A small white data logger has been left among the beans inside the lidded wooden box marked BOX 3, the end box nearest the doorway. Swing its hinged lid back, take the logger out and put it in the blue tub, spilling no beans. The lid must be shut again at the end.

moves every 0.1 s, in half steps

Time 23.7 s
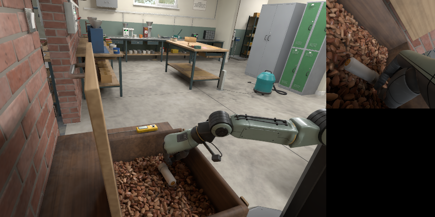C526 R517631397491594532400492496000t514552644i526560649m508554575r486552567e638572378

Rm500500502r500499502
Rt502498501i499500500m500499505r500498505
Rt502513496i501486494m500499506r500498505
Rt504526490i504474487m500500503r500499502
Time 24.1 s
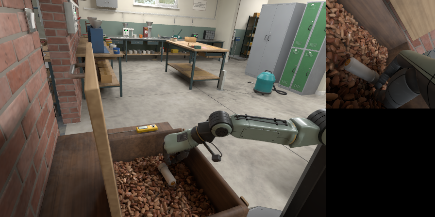C526 R517631397491594532400492496000t518547646i525562649m508553579r486550571e638572378

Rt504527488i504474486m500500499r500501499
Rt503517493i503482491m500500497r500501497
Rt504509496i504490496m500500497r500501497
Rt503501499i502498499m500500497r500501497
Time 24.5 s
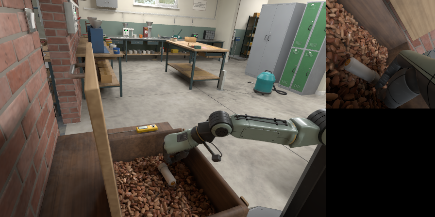C526 R517631397491594532400492496000t516550645i523561649m508553578r486551569e638572378

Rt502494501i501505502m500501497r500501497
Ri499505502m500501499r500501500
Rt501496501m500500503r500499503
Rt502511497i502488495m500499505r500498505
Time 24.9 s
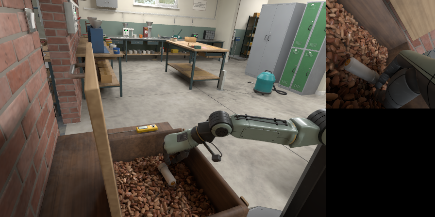C526 R517631397491594532400492496000t518545646i524566651m508554576r486552568e638572378

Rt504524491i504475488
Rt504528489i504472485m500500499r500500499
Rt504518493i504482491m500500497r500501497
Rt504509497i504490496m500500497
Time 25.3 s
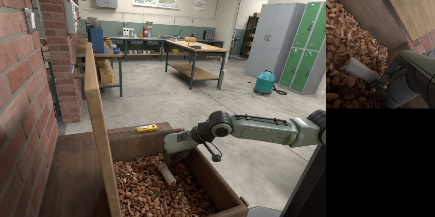C526 R517631397491594532400492496000t516551645i523561648m508553578r486551569e638572378

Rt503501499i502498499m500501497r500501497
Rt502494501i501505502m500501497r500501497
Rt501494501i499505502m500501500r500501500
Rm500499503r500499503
